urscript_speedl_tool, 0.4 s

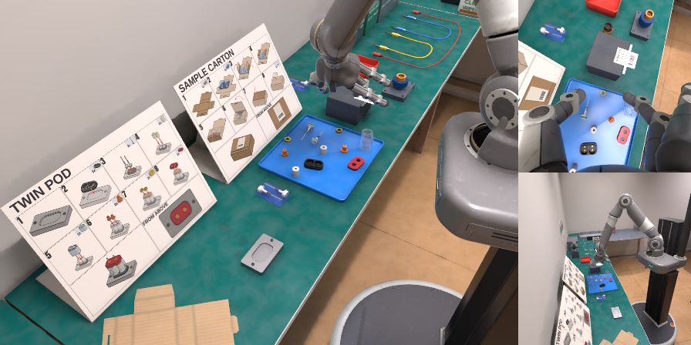R 224 713 1102, 22 84 50, 95 -7 -31, 65, tips 0 -46 176, 30 125 157, 0 43 178, -30 125 157. Camera 880, -1 68 73, 100 1 0

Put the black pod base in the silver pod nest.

speedl(in_tool([-0.216, -0.069, -0.012, 0.07, -0.39, -0.06]), a=5)
rq_move(145)
set_thumb([0.000, 0.000, 0.000])
set_index([0.000, 0.000, 0.000])
set_middle([0.000, 0.000, 0.000])
set_ring([0.000, 0.000, 0.000])
